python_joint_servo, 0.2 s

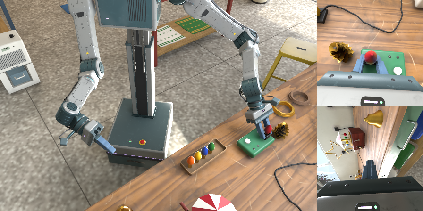R joints 39 -15 65 45 -71 27, 764 84 1002, 36 83 -42, -17 -39 -91, 0. L joints 0 58 95 -152 69 54, 543 670 934, 43 43 -79, 71 -71 0, 30. Torso joints 812. Camera 1265 336 1782, -69 -11 -72, -15 99 0
right.servo_j([0.687, -0.259, 1.135, 0.780, -1.242, 0.480])
right.gripper.move(0.000)
left.servo_j([-0.002, 1.015, 1.661, -2.652, 1.197, 0.951])
left.gripper.move(0.030)
torso.move(0.812)

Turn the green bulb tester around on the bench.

left.servo_j([-0.001, 1.022, 1.662, -2.644, 1.200, 0.951])
left.gripper.move(0.023)
